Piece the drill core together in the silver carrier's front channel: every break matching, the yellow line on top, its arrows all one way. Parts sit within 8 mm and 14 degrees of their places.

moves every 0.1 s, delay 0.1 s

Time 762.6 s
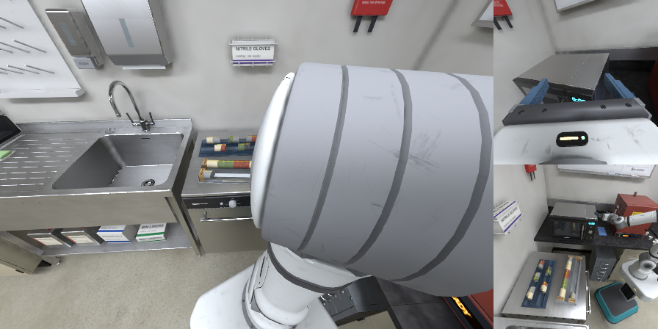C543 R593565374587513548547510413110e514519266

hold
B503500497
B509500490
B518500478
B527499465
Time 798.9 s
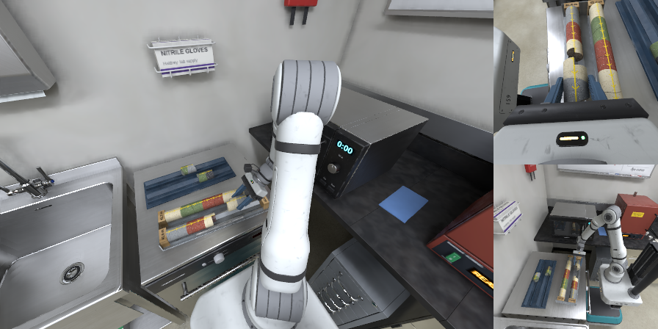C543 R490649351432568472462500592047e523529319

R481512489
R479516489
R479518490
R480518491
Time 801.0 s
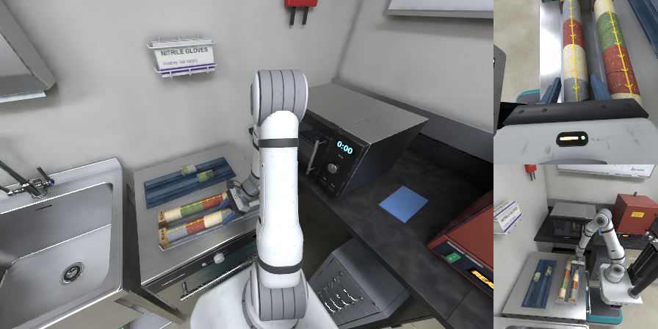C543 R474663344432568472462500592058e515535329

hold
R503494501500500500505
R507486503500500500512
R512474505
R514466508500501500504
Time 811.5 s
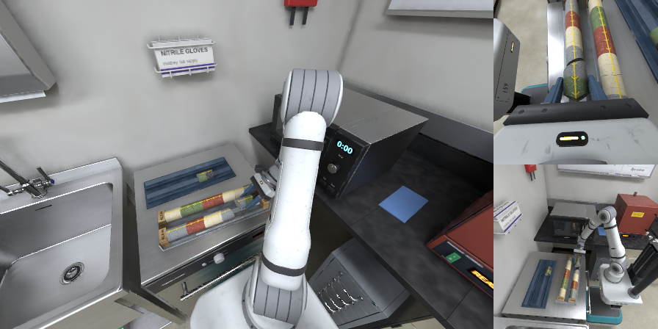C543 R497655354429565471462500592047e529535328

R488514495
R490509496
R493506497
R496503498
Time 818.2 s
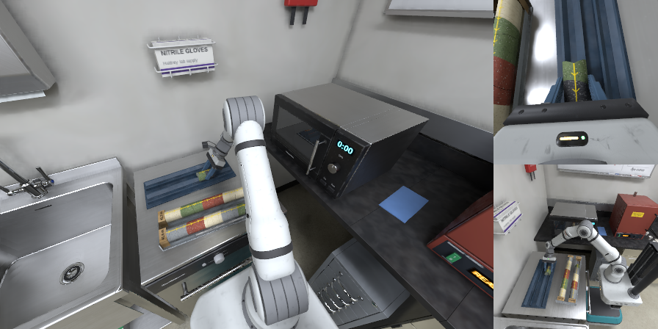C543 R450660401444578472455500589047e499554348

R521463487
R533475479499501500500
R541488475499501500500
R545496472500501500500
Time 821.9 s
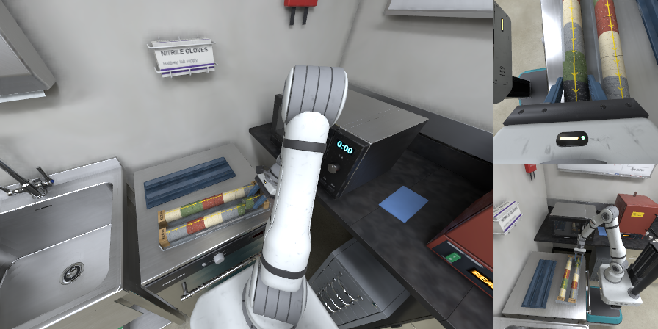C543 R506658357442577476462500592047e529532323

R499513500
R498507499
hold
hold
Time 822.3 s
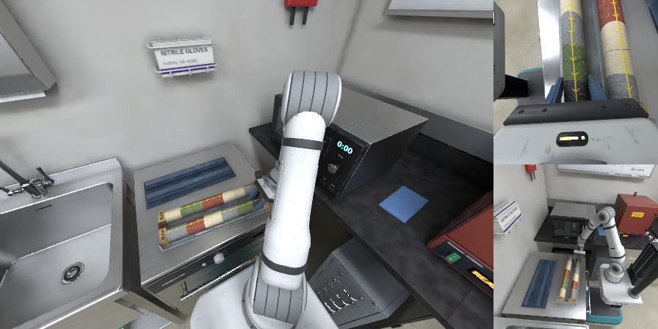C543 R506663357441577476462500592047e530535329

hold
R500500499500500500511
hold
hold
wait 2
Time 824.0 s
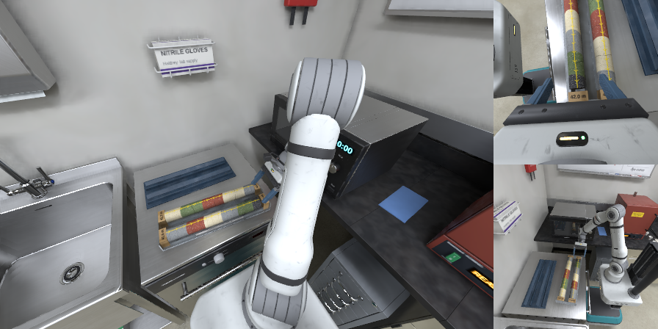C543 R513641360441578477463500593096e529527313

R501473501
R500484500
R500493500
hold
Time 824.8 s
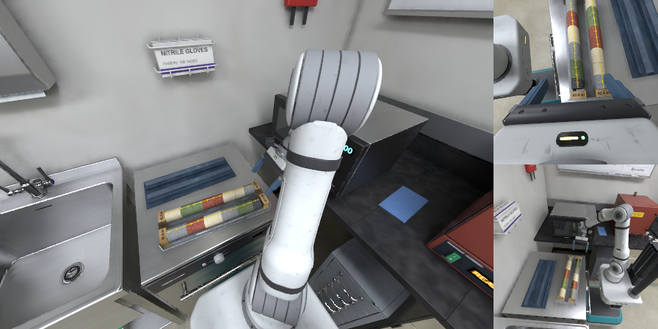C543 R514628360442578477463500593110e527524305

hold
hold
hold
hold
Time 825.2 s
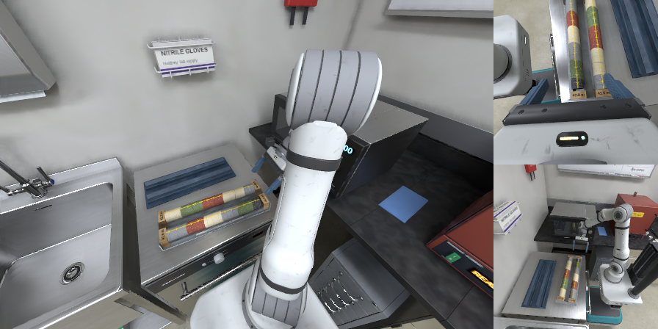C543 R514628360441578477463500593110e527524305

done
